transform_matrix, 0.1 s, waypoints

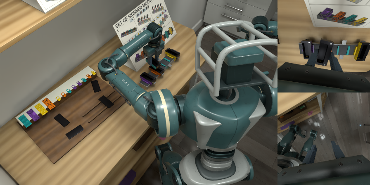R 302 -262 1004, 0 -1 -100, 49 -87 1, 50. L 488 142 905, -1 1 -100, 48 -88 -1, 37. Base. Camera -421 374 1876, 59 -9 -80, -20 -98 -3
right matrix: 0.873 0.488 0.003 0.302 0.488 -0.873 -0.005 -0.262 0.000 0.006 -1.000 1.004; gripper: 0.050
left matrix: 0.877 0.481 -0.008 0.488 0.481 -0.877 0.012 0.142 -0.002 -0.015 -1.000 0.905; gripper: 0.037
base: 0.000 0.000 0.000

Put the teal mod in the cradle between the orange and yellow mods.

right matrix: 0.873 0.488 0.003 0.303 0.488 -0.873 -0.004 -0.262 0.001 0.005 -1.000 1.004
left matrix: 0.814 0.581 -0.001 0.513 0.581 -0.814 0.011 0.096 0.006 -0.010 -1.000 0.903; gripper: 0.000
